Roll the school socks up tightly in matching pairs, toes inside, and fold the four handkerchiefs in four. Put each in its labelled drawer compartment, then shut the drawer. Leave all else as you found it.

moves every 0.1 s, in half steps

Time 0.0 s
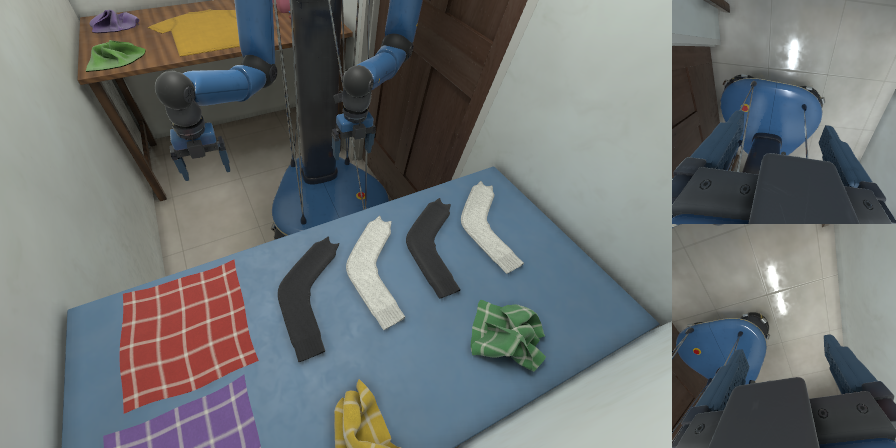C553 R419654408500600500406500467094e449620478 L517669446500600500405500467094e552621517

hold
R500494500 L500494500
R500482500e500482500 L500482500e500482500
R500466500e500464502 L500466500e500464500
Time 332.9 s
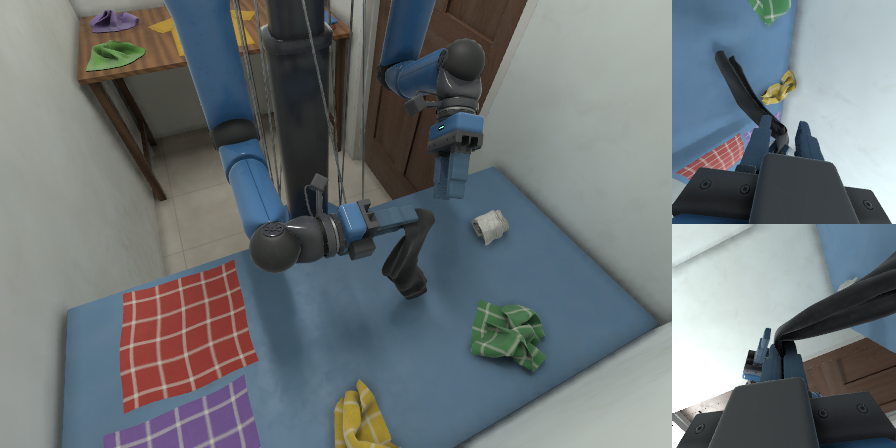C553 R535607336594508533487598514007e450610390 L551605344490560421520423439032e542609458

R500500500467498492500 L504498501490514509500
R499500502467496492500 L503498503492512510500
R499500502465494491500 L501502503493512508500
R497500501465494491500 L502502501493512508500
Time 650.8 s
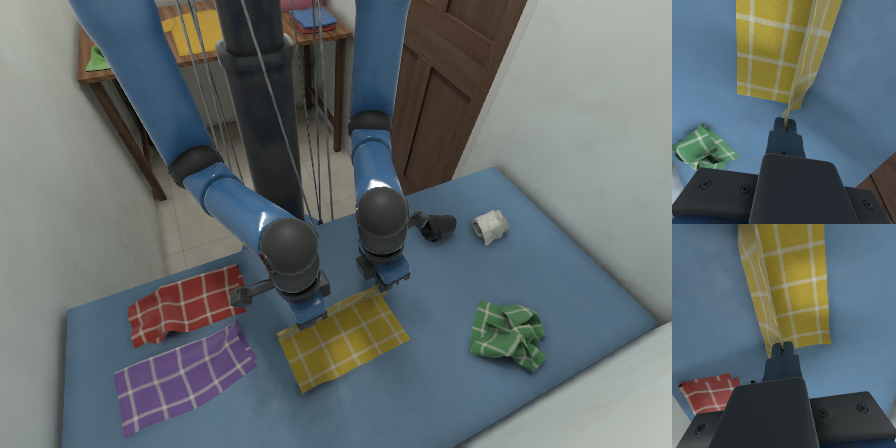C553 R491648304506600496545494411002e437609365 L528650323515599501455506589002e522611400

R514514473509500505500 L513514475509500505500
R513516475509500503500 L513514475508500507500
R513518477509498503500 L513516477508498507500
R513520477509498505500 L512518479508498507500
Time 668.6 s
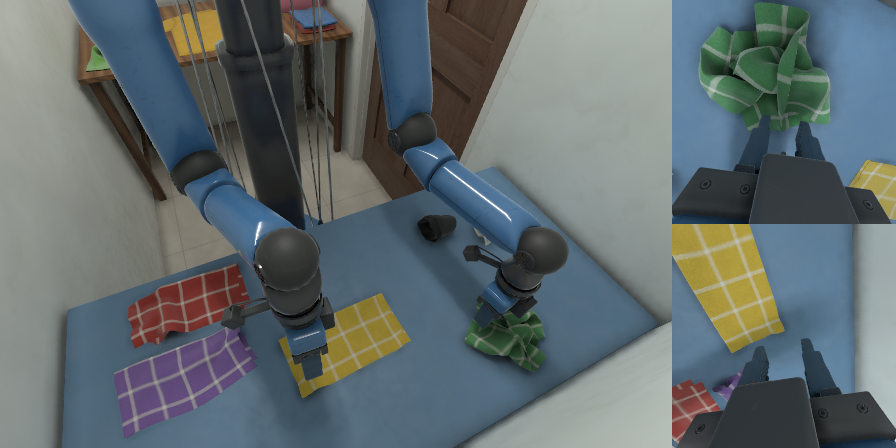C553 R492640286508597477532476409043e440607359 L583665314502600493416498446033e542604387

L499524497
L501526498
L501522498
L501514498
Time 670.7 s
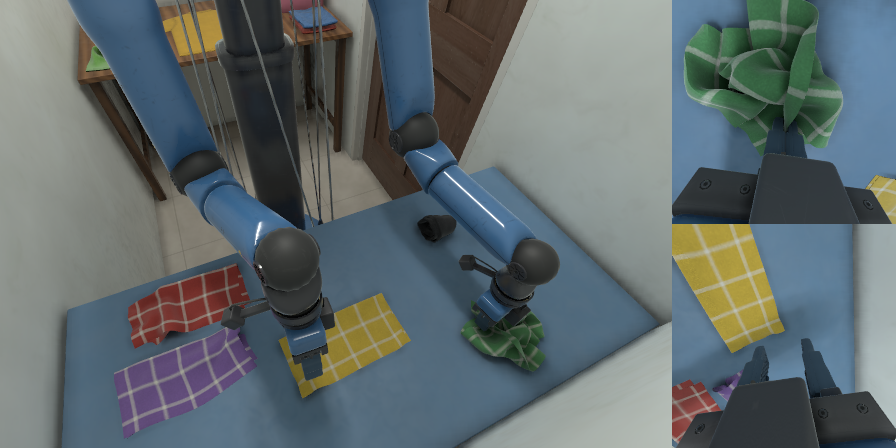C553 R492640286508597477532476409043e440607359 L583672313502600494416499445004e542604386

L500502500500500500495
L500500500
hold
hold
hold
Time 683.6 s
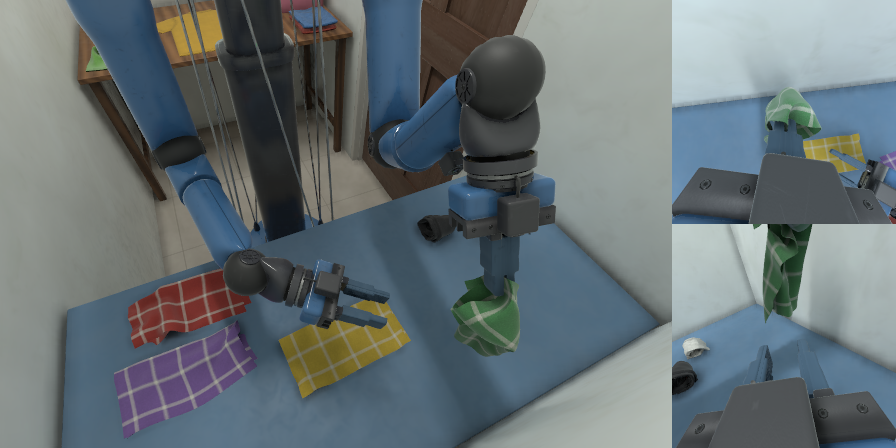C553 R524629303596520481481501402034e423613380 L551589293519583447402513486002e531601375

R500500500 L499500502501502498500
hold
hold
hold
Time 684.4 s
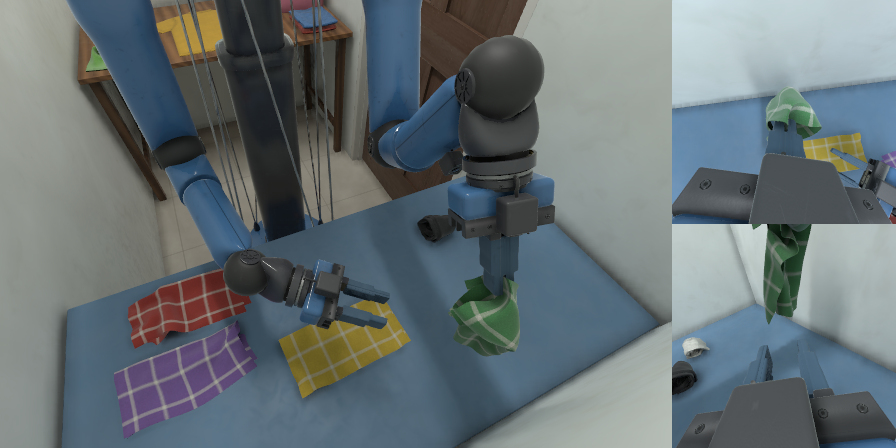C553 R524629303596520481481501402034e423613380 L551589293519583447402514487002e531601376

hold
hold
R500500500500498500500
hold
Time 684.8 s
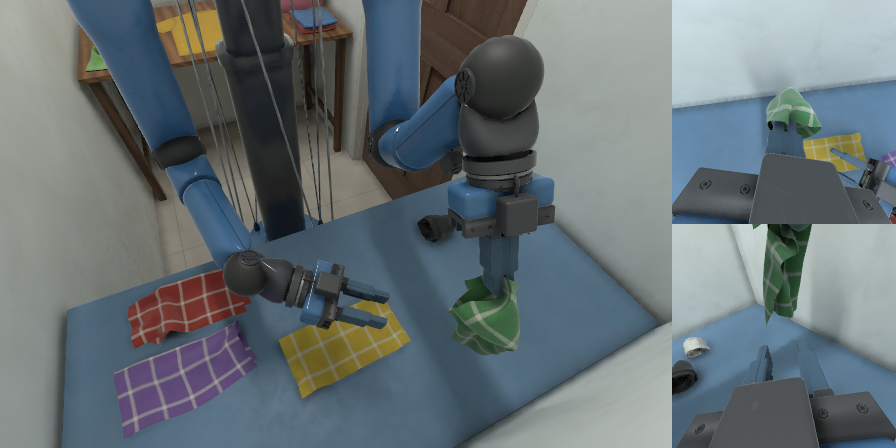C553 R524629302596520482481501402034e423612380 L551589293519583447402514487002e531601376

hold
hold
hold
hold
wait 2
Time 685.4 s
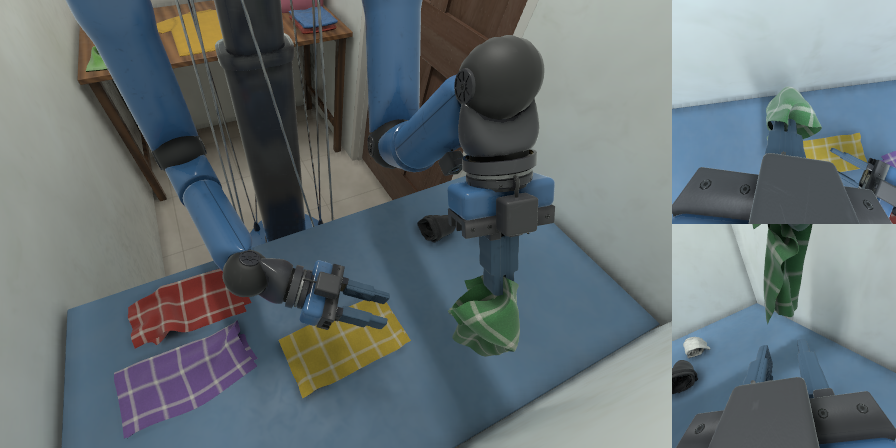C553 R524629302596520482481501402034e423612380 L551589293519583447402514487002e531601376

R499500502503498499500 L498500499
R499500504506496496500 L496500501
R501500504509492493500 L492500504
R500500506510490489500 L490500505
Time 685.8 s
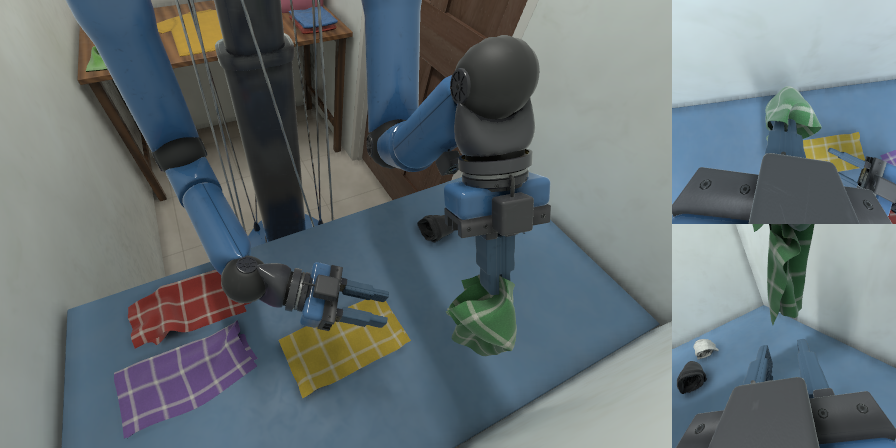C553 R524629303597518486485505401034e424612379 L550589293519583447402514487002e530601376

R500504506513488488500 L489500507
R499504508515486488497 L487500506
R499502508515486488500 L485500507
R500504506515488488500 L485500507
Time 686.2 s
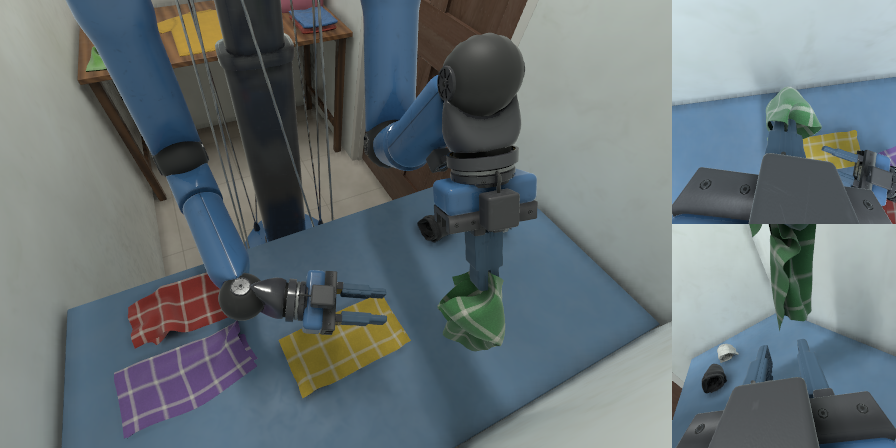C553 R524630305599510497496517401034e426612375 L547589295519583447402514487002e529602377

R501504504515488486500 L484500509
R501504504515486486500 L484502509
R502504505515486488500 L482502508
R504504506515486488500 L482502508
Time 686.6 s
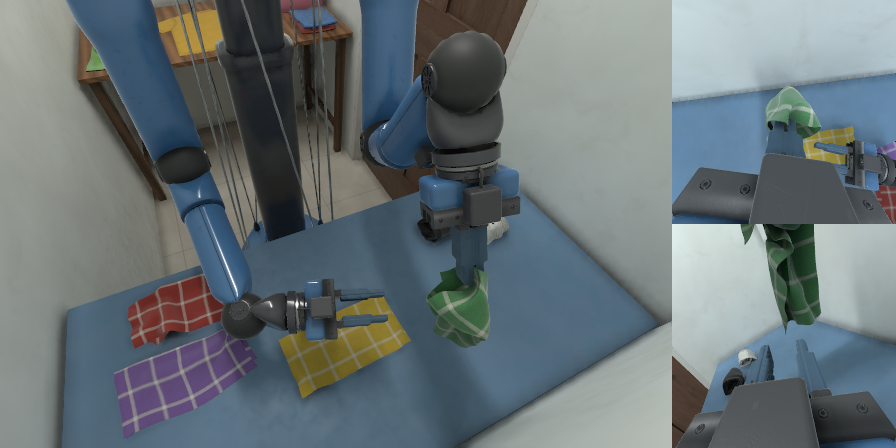C553 R524631306600498509509529405031e429611369 L543590297519583447402514487002e527603378

R508504507515486488500 L480500510
R514504507513486488497 L480500510
R516504508513488488497 L480502510
R514504507512490490497 L482502508
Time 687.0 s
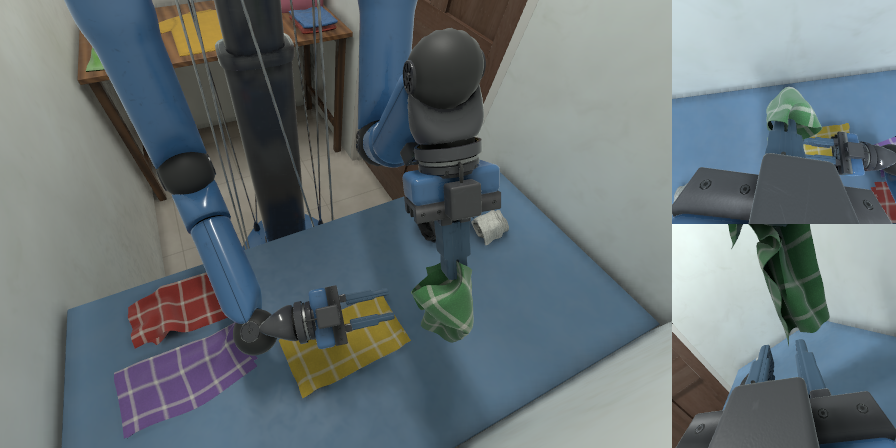C553 R527633308598487518522538410028e433609362 L539590299519583447402514487002e525604380

R513504507509492493500 L485500507
R509504505506494496500 L489500507
R506500502503496497500 L494500504
R502500501
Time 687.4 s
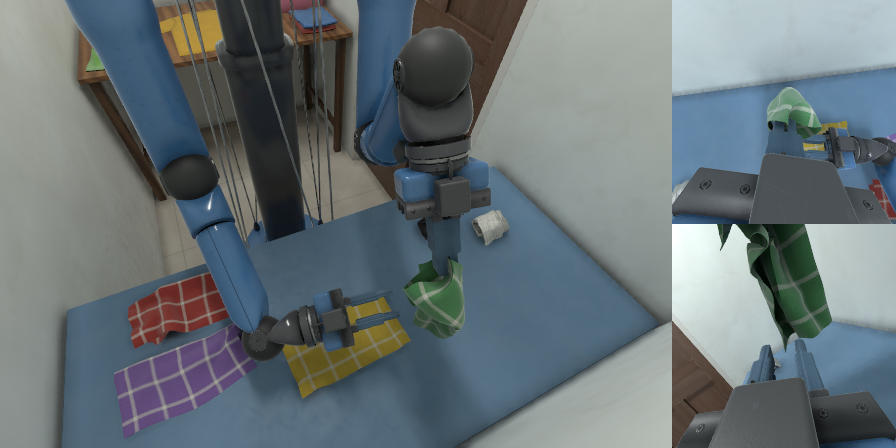C553 R529633308596482521527540412028e436607358 L537590300519583447402514487002e524604381

hold
hold
hold
hold
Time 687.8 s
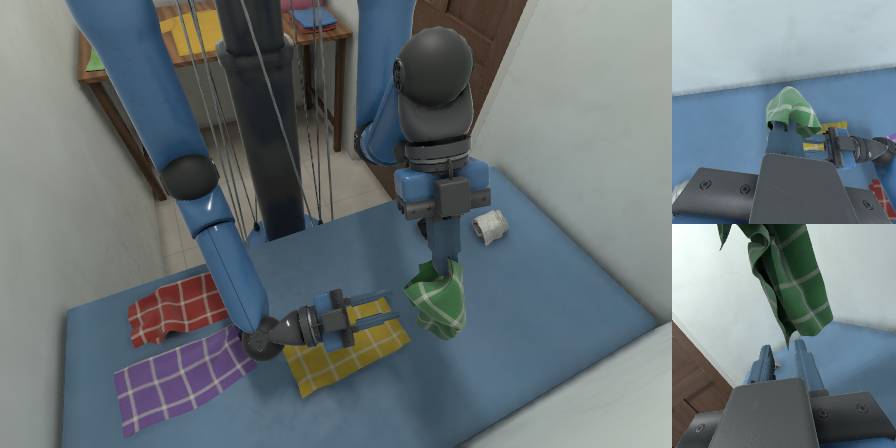C553 R529633308596482521527540412028e436607357 L537590300519583447402514487002e524604381

hold
hold
hold
hold
R506498502
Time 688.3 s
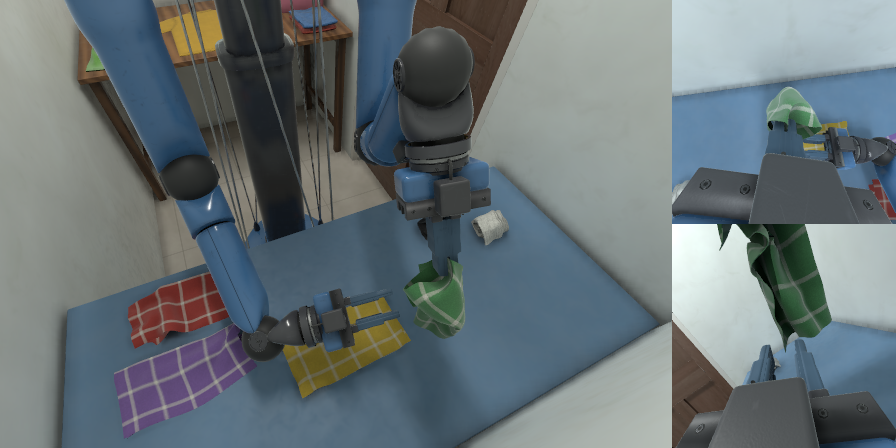C553 R529633308596483521527540412028e436607357 L537590300519583447402514487002e524604381

R511496504
R518496504
R521496506500500500497
R527494508
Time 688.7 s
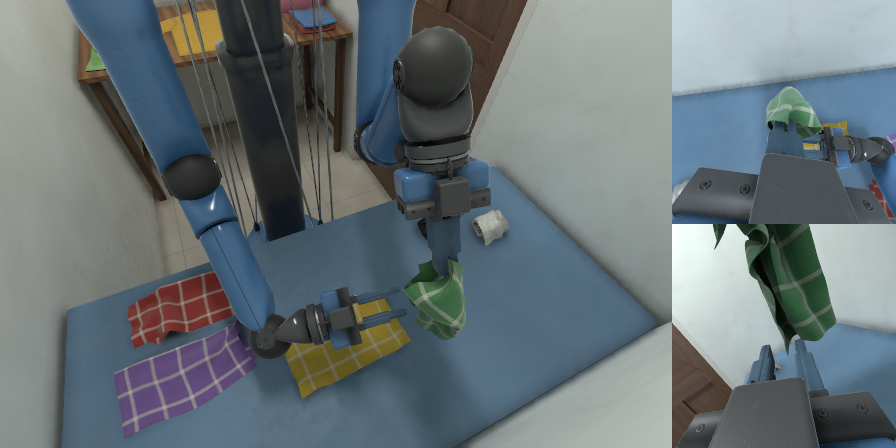C553 R532632309596482521527540412028e438607357 L537590300519583447402514487002e524604381

R530494506
R528494506
R523494506
R517494506
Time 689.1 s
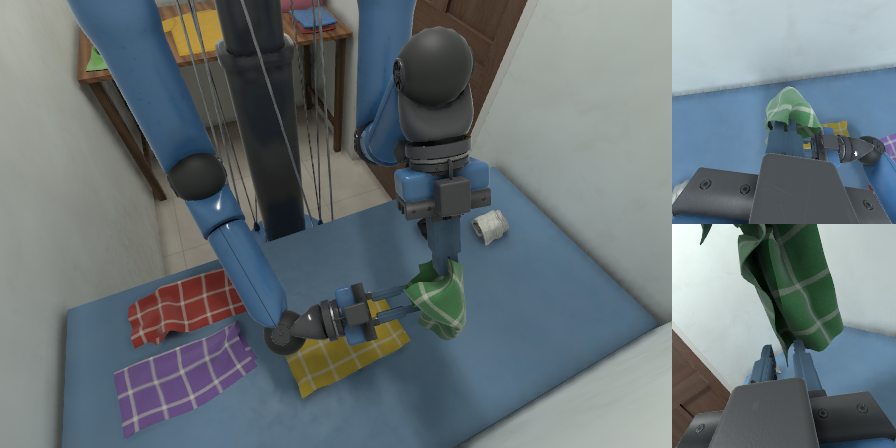C553 R539631310596482521527540412025e440606356 L537590300519583447402514487002e524604381

R511496504
R506498502
R502500501
hold
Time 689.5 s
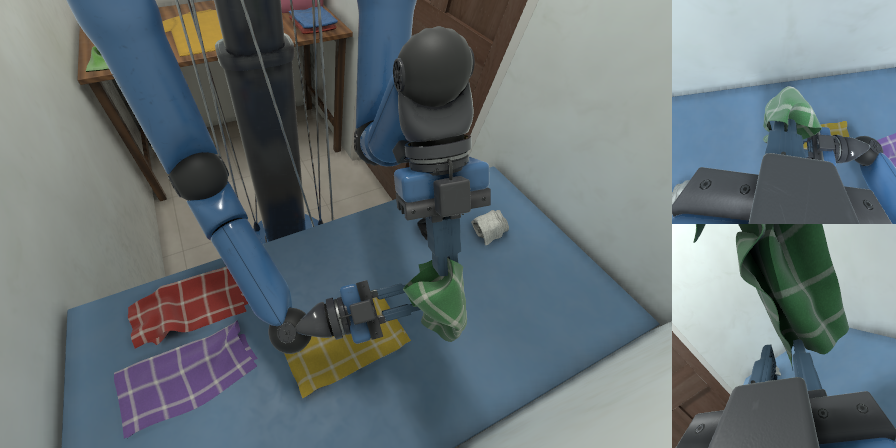C553 R540631311596483521527540412025e441606356 L537590300519583447402514487002e524604381

hold
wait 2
R500500500500500500476
hold
hold
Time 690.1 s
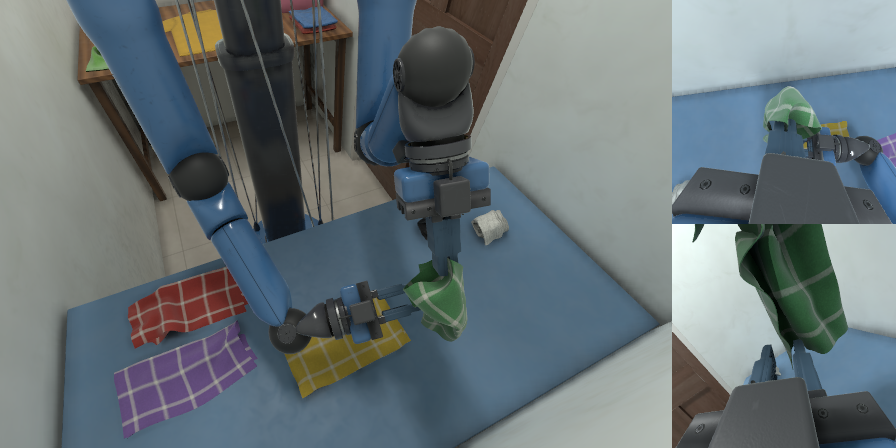C553 R540631311596483521527540412025e441606356 L537590300519583447402514487002e524604381

hold
hold
hold
hold
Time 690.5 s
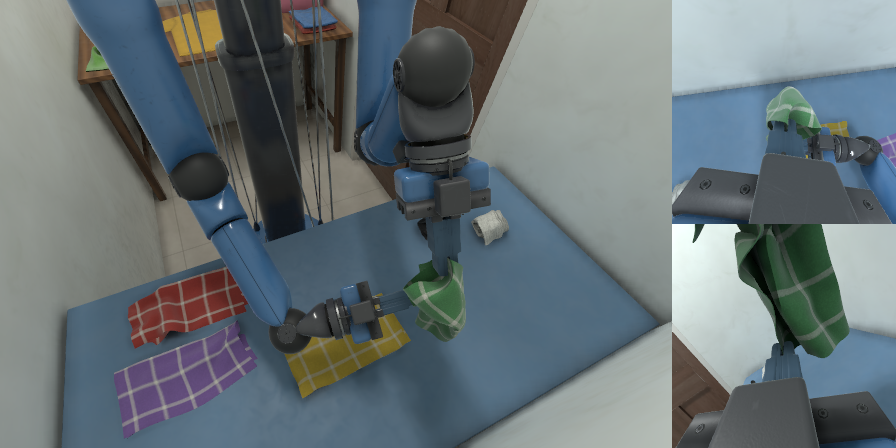C553 R540631311596483521527540412002e441606356 L537590300519583447402514487002e524604381

hold
hold
hold
hold
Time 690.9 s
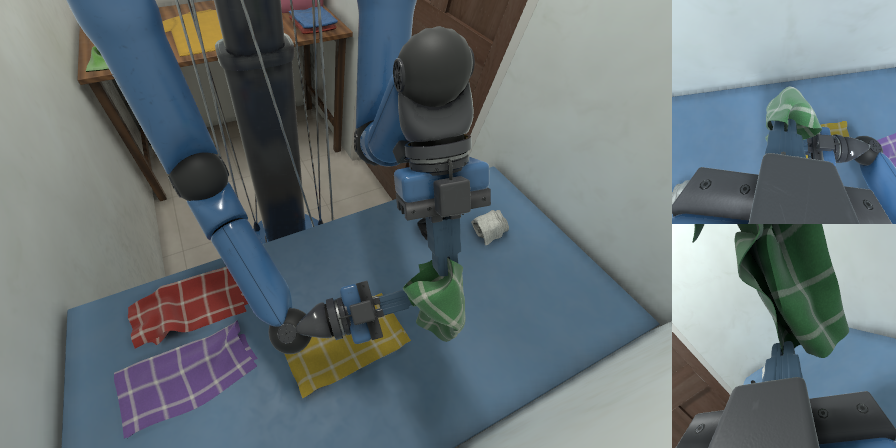C553 R540631311596483521527540412002e441606356 L537590300519583447402514487002e524604381

hold
hold
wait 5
R494498498496500505500 L508500503500502500500
R489496494492500510500 L515502505497504501500
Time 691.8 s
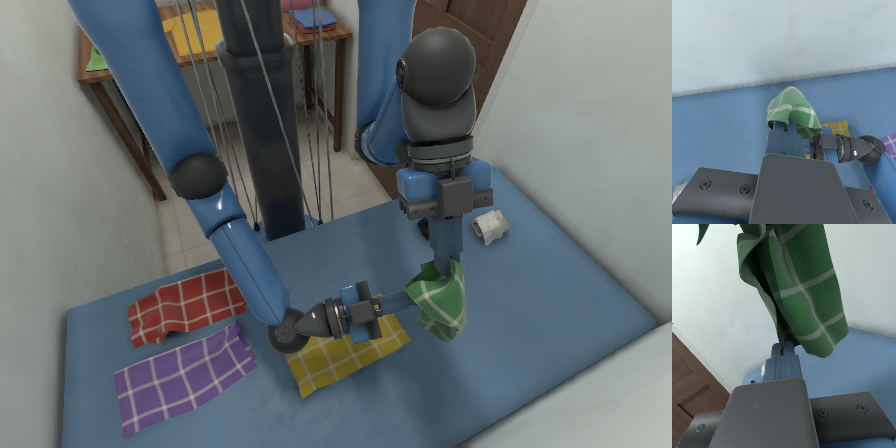C553 R540631311596484521526540412002e440606357 L537591300518583447402514487002e524604381

R484494492488502515500 L524504509497506503500
R481490489484504520500 L529506513497508503500
R477490487481504523500 L533508514495508502500
R474488484481502523500 L536510513493510502500
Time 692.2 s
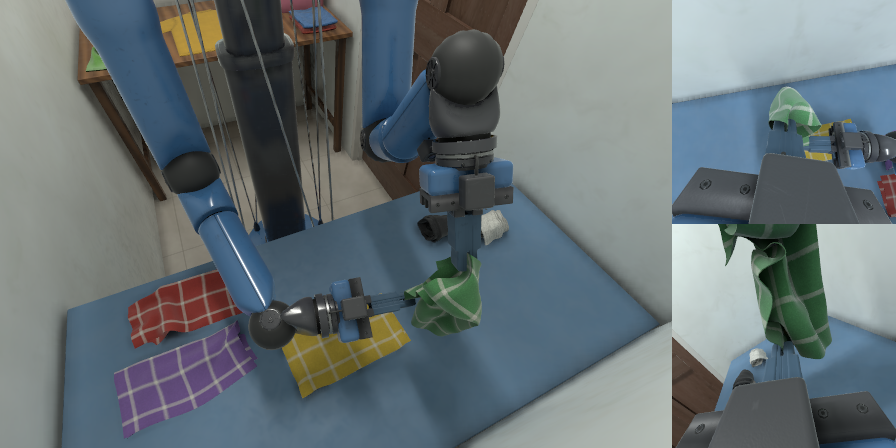C553 R535629308598503520518532407002e436609361 L545592303513581443401511493002e528606385

R474486484480502525500 L536512513495510502500
R476486485478504526500 L532512511494510504500
R478486486479504524500 L526512509494510504500
R479484486480502525500 L523512508495510502500
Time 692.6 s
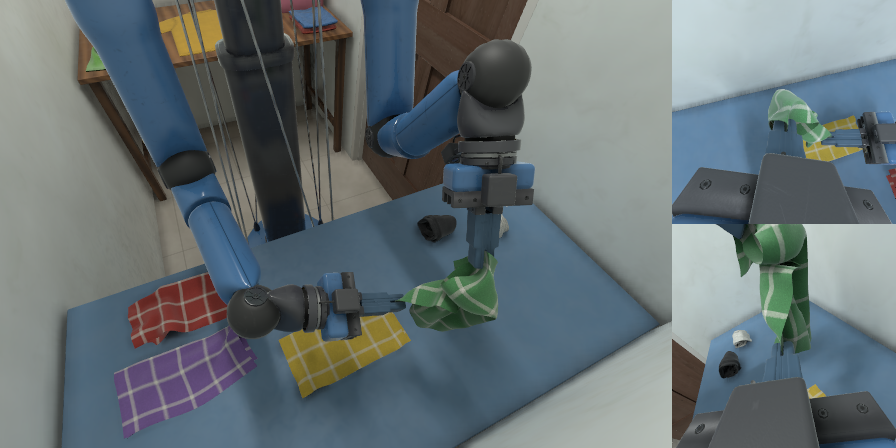C553 R529626304596525515511519402002e433610364 L551595305506579439400508501002e531608391

R482484485480502525500 L519516507493512502500
R482484485479504524500 L513516507492512504500
R482482485478504526500 L510516508492514506500
R484480486480504527500 L508518507492514506500
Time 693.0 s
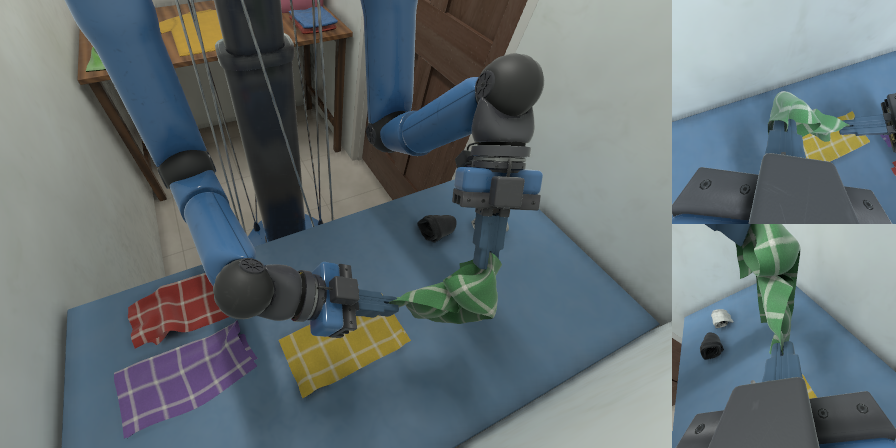C553 R526622301590543508506507400002e432610364 L554598306498576435401505509002e532609397

R484478486480504525500 L508520507492514506500
R481478487480502525500 L506522506492516506500
R484478486480502527500 L506522506492516506500
R486476485478504526500 L504524508492514504500
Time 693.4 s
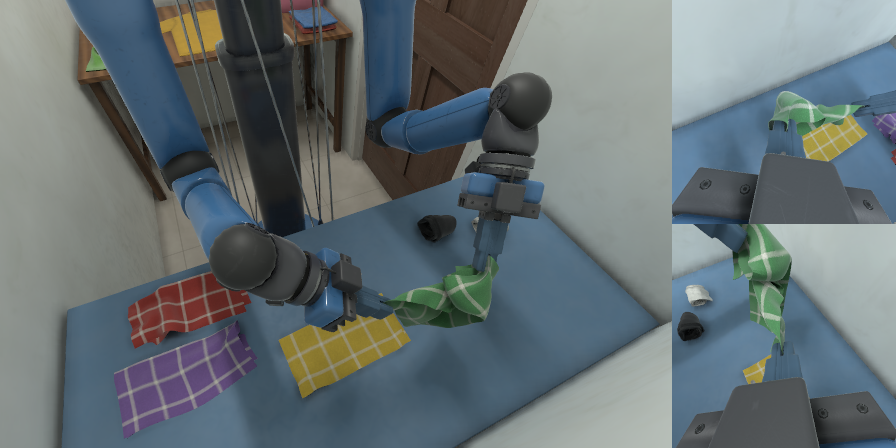C553 R521617298578563497503491400002e435609362 L556604308486571431402502522002e532611403

R486474486478504526500 L504524508490514503500
R486474486480502525500 L502526507492514506500
R488472485480502525500 L501526504492516506500
R491472488480504527500 L499526504492516506500
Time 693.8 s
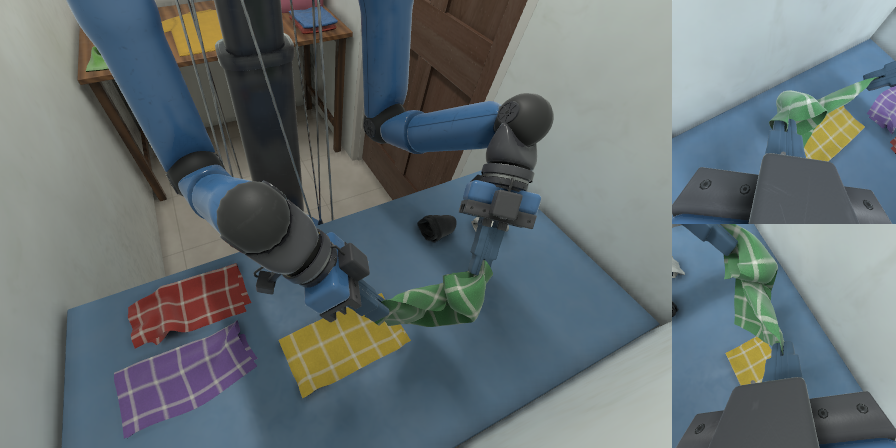C553 R519612295566574486504478403002e439607359 L556609309477566428405500531002e531611407

R493472489478504526500 L497526503492516506500
R495472490478502526500 L496526501490516505500
R500468489480504527500 L490528499489518507500
R501466490480504525500 L484528498489520507500
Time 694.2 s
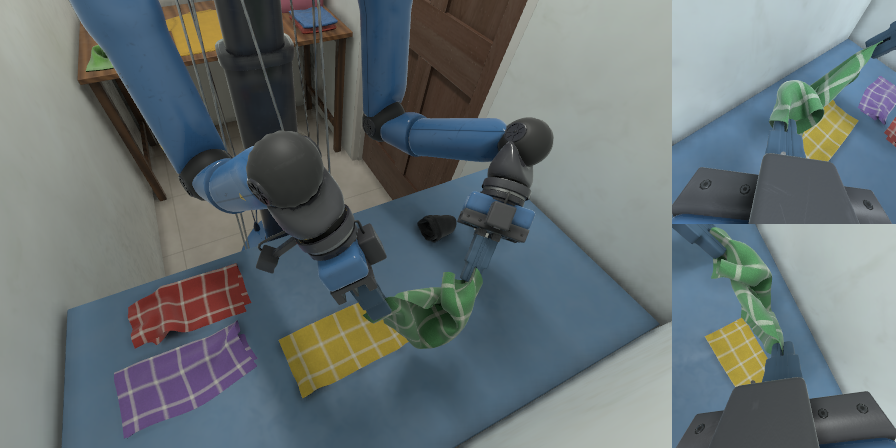C553 R518605292549582472508464407002e446605356 L555615309464559428410499544002e530612409

R503466491479504524500 L478530496489520507500
R505464491478504526500 L471530492489520507500
R509462493480502527500 L467530490489520507500
R511462493480502525500 L465532492489518507500
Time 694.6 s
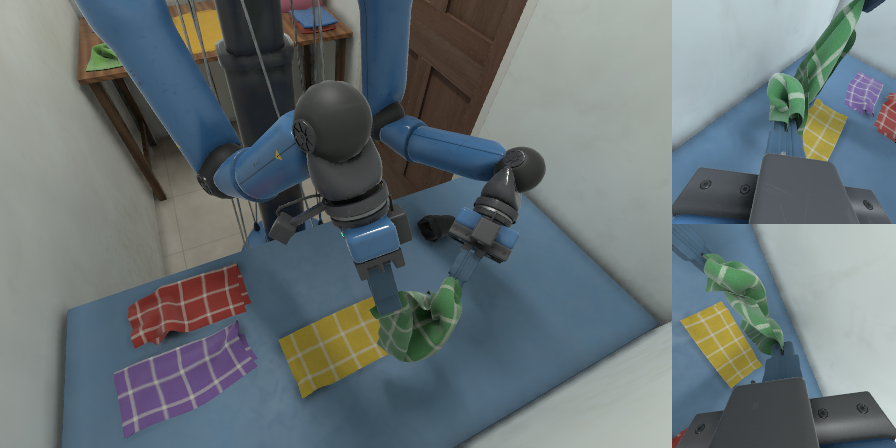C553 R519597291532585458514452414002e455601354 L549622307450550430418498557002e530612410

R510464495481504523500 L465530492490518505500
R511466498482504521500 L465526492492516506500
R510472497486502516500 L472522494494512504500
R507480498490500509500 L482516498495508502500
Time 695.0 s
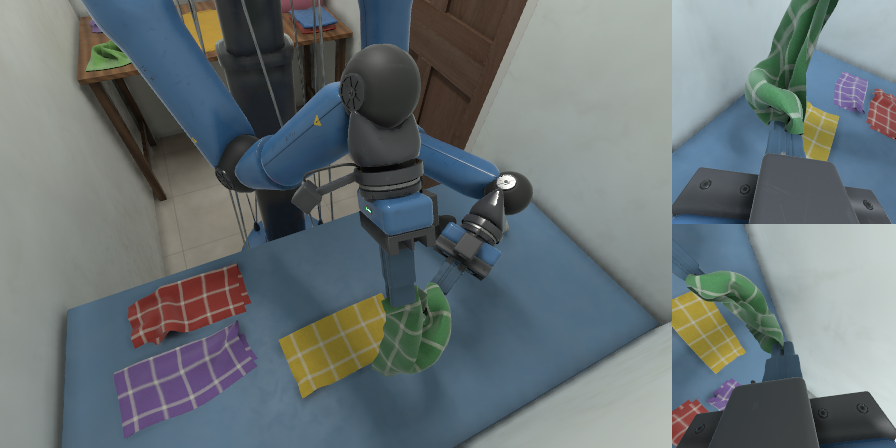C553 R522590290516583446521444420002e463596354 L541628305439543433426499567002e530612409

R503490499496500505500 L490508499498506499500
hold
R500496500
hold
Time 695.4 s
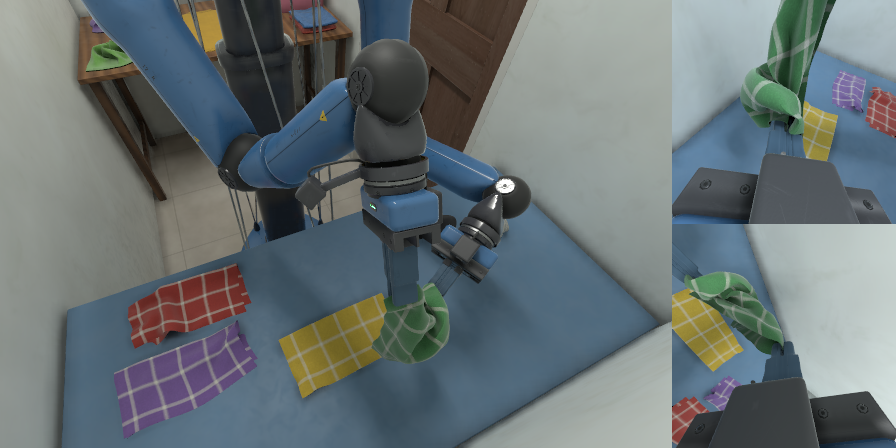C553 R522589289515582445522443421002e465596354 L540629305438542434427500568002e530612409

hold
L500500500500500500524
hold
hold
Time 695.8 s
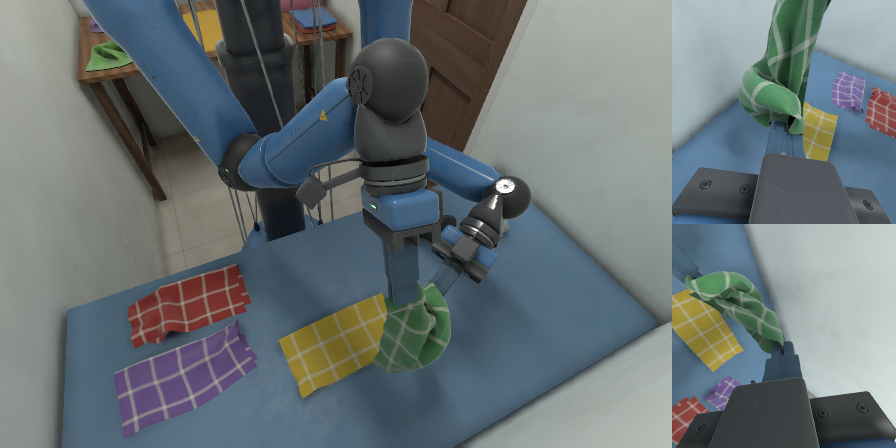C553 R522589289515582445522443421002e465596354 L540629305438542434427500568002e530612409

hold
hold
hold
L501498503
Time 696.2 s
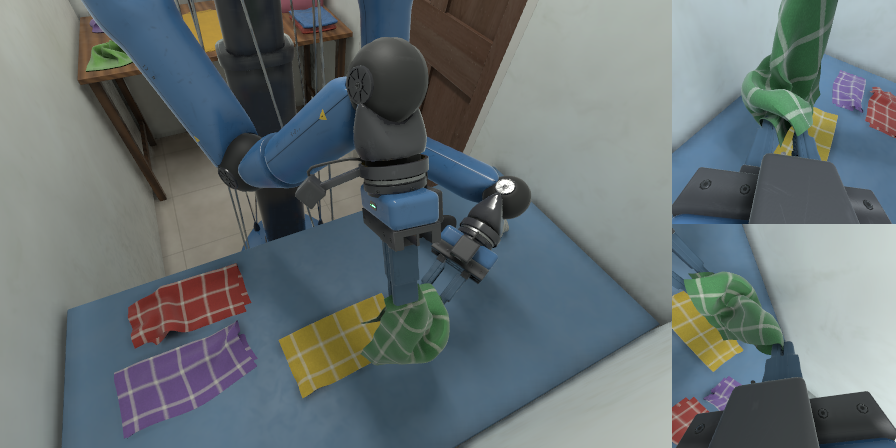C553 R522589289515582445522443421002e465595354 L540629305438542434427500568026e530612409

L504496506
L509494512
L514490515
L519486519
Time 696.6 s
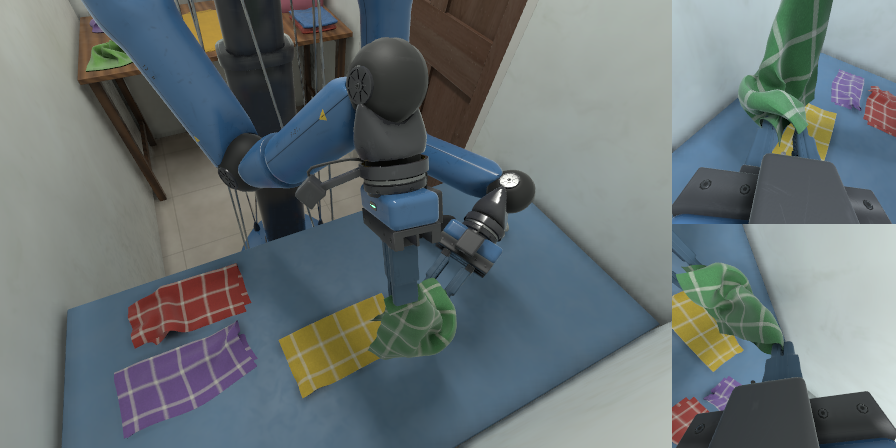C553 R522589289515582445522443421002e465595354 L542628307438542434427500568026e530612409

L521484524
L523484525500500500504
L521484524
L519486519500500500508
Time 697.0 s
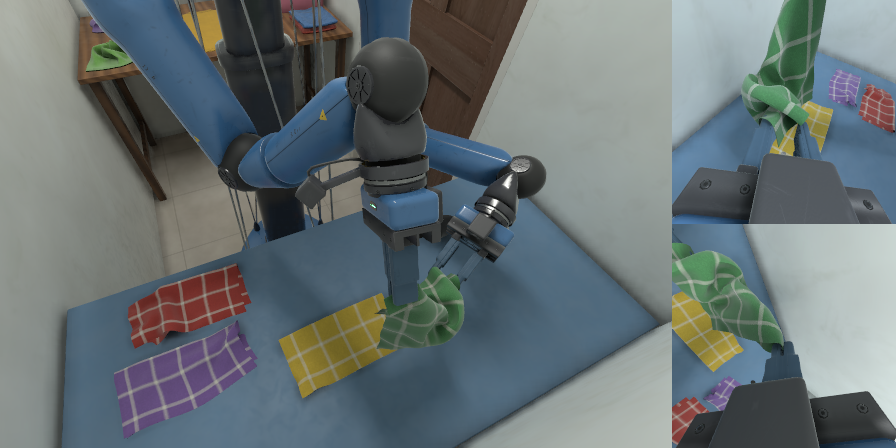C553 R522589289515582445522443421002e465596354 L547624313438542434427500568034e531612410

L514490515
L509492510
L504496506
hold
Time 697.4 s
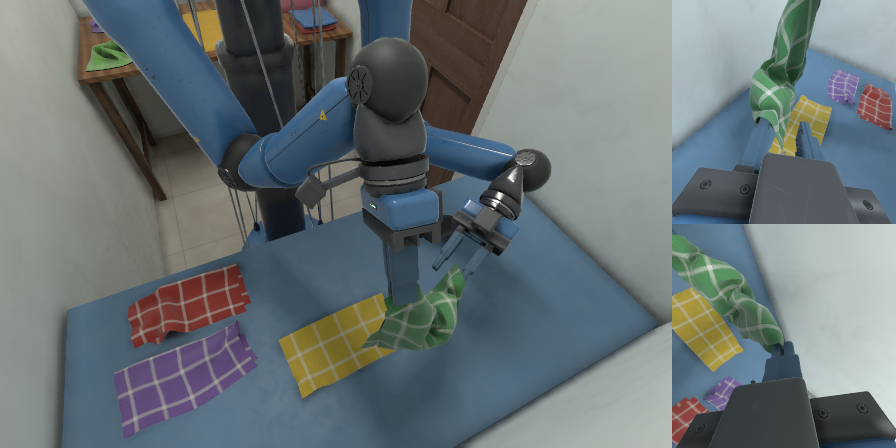C553 R522589289515582445522443421002e465596354 L549623315438542434427500568034e531612411

hold
hold
hold
hold
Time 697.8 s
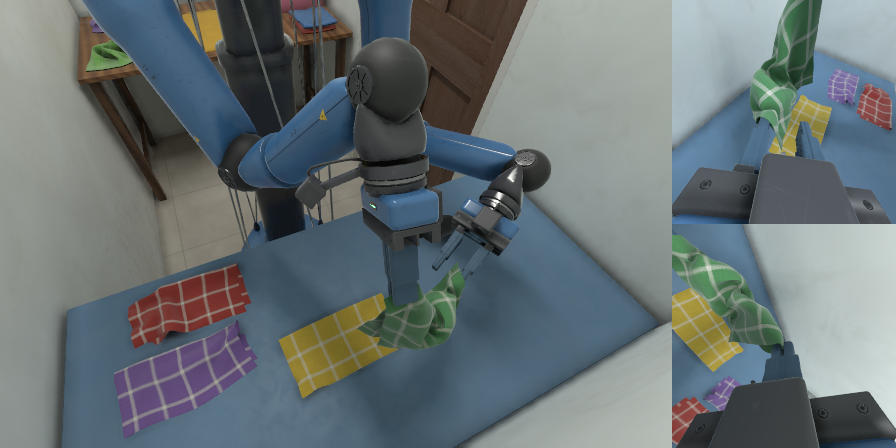C553 R522589289515582445522443421002e465596354 L549623315438542434427500568034e531612411

hold
hold
hold
hold
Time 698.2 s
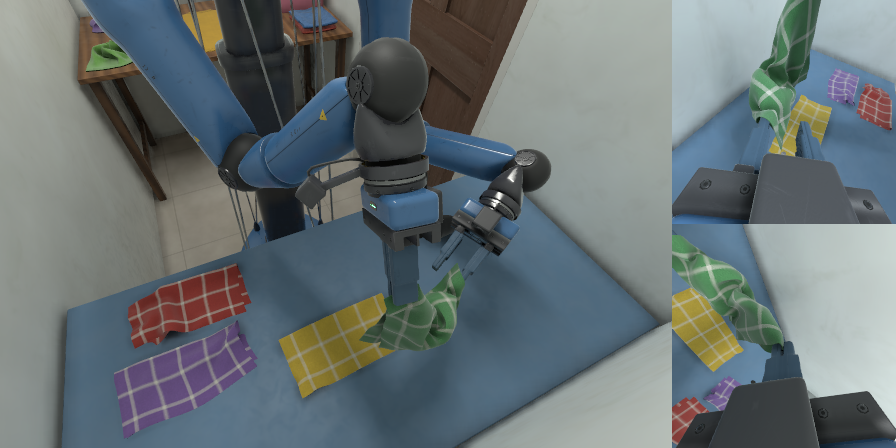C553 R522589289515582445522443421002e465596354 L549623315438542434427500568034e531612411

hold
hold
hold
hold
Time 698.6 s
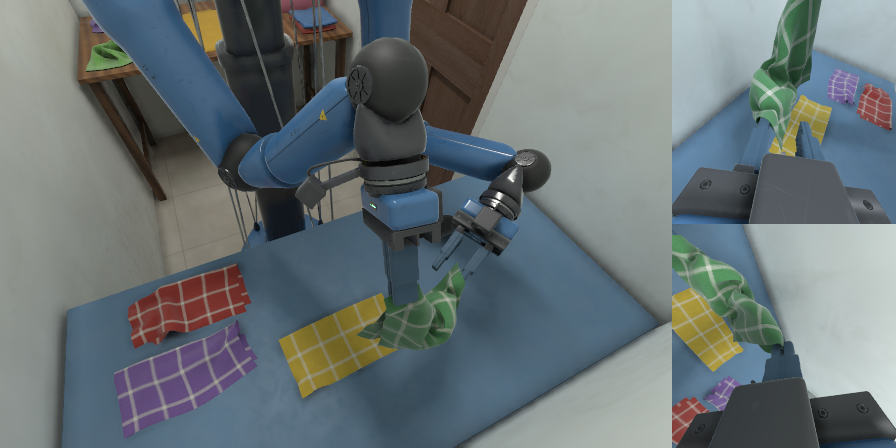C553 R522589289515582445522443421002e465596354 L549623315438542434427500568034e531612411

hold
hold
hold
hold
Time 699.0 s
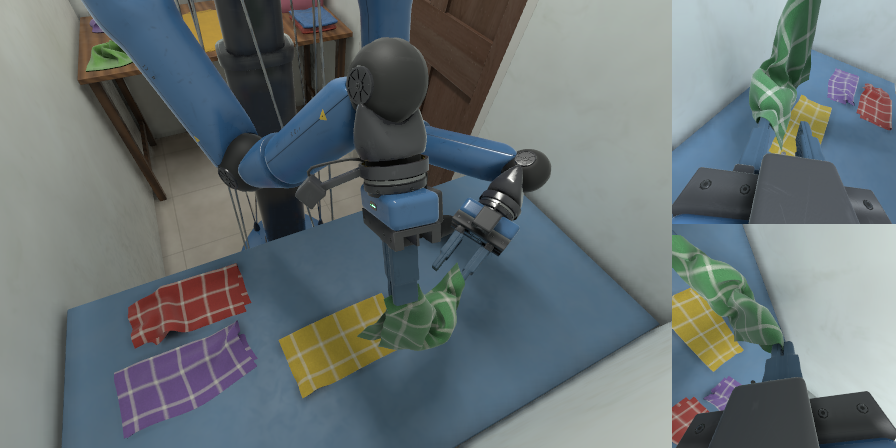C553 R522589289515582445522443421002e465596354 L549623315438542434427500568034e531612411

hold
hold
L506492506500500500503
L512486513500500500506
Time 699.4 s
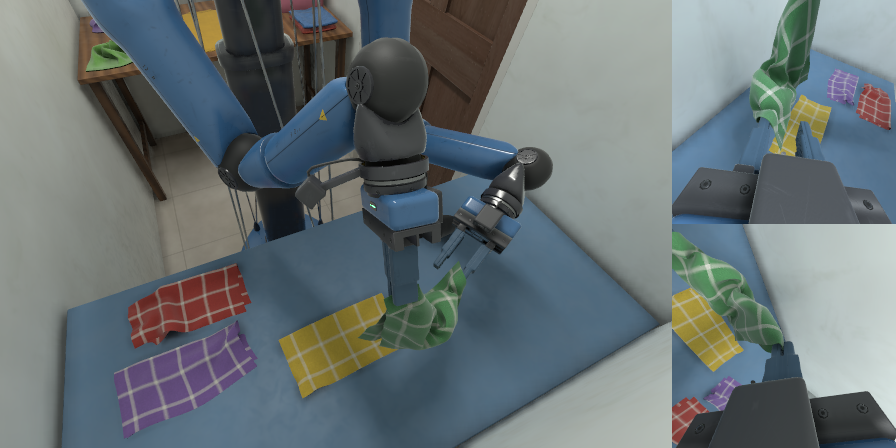C553 R522589289515582445522443421002e465596354 L550622316438542434427500568034e531612411

L518482521
L524480528500500500510
L529484532
L531492532499502502500
